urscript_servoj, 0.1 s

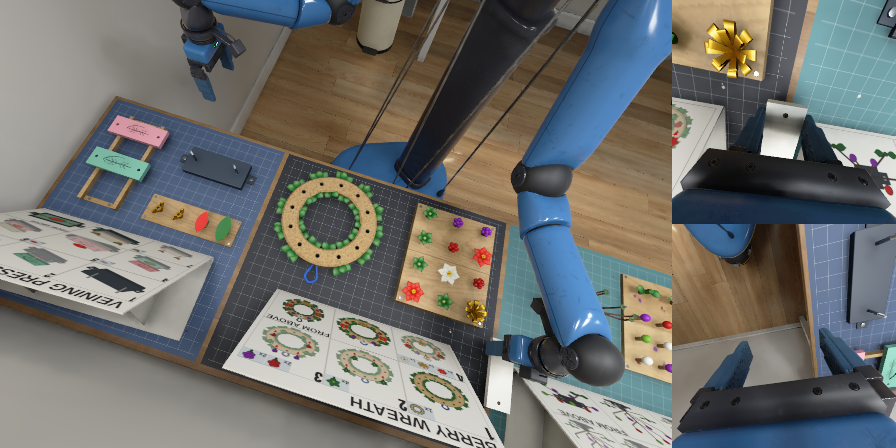R joints 12 19 94 0 -114 43, 529 -312 127, 0 0 -100, 82 58 0, 94. L joints 51 19 82 0 -101 -15, 375 584 55, 0 1 -100, -60 80 0, 50. Torso joints 722. Base. Camera 698 299 758, -27 -22 -94, -80 60 9
servoj([0.2142, 0.3360, 1.6490, 0.0026, -1.9883, 0.7447]) # right
rq_move(0) # right
servoj([0.8951, 0.3240, 1.4386, -0.0015, -1.7560, -0.2532]) # left
rq_move(120) # left
set_torso([0.722])
set_base([0.000, 0.000, 0.0000])

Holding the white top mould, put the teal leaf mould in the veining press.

servoj([0.2154, 0.3352, 1.6504, 0.0033, -1.9886, 0.7438]) # right
servoj([0.8974, 0.2469, 1.6637, -0.0012, -1.9077, -0.2554]) # left
rq_move(147) # left
set_base([0.000, 0.000, 0.0003])
